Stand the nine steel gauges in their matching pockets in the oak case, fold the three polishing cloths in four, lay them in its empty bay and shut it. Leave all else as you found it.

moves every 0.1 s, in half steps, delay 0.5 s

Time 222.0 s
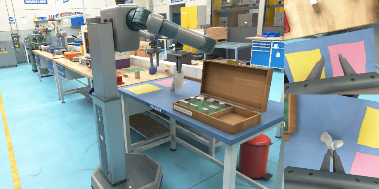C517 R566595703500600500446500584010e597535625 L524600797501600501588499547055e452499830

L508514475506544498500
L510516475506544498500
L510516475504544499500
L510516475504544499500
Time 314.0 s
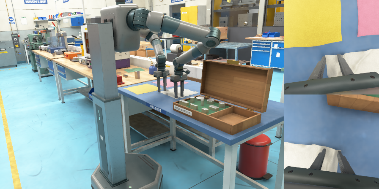C517 R562636674500600500416500446047e602523615 L533636719500600500584500554046e516522788

R545452537e511450518 L549452534
R548460541e510456520 L553462535
R545468537 L549468534
R540474533 L541474528
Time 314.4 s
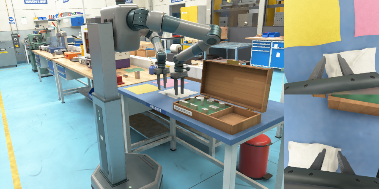C517 R563629675500600500416500446050e603518614 L534629719500600500584500554049e516517790

R532480525 L531480523
R519484518 L521486515499500498503
R511490509 L511490509
hold
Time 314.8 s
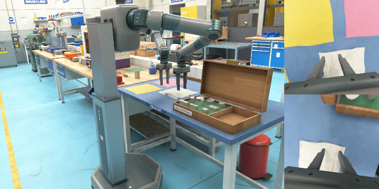C517 R570621680500600500416500446053e605511616 L541622724500600500584500554053e516509792

hold
hold
hold
hold
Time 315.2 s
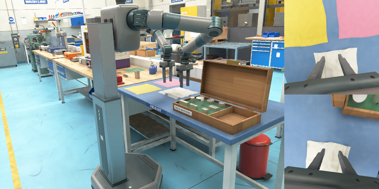C517 R575618684500600500416500446053e605508618 L547619728500600500584500554056e516507793

hold
R498504501 L498506501e506500492
R498512501 L500514500e506504492
R499526502 L502526501e507516488
R501538502 L506538500
R503554503 L507554502
R505566503 L511566501
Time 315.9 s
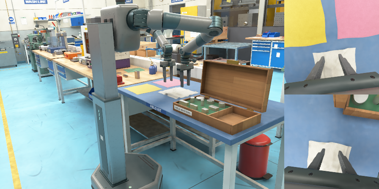C517 R575619684500600500416500446053e605508618 L547619728500600500584500554056e516507793

R505566503 L508568500500500500500
R503560503 L509560502
R503546503 L506546500
R501532502 L504532501
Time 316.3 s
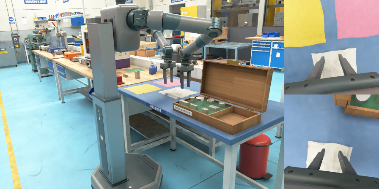C517 R576625685500600500416500446053e605511619 L548625728500600500584500554056e516510792

R498518501
R498508501
hold
L496500501500500500497
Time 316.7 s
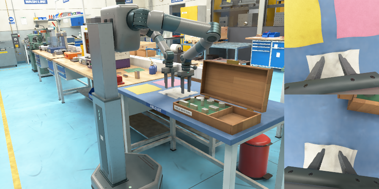C517 R577633685500600500416500446053e603518621 L550634728500600500584500554056e517517789

hold
hold
hold
L498498499
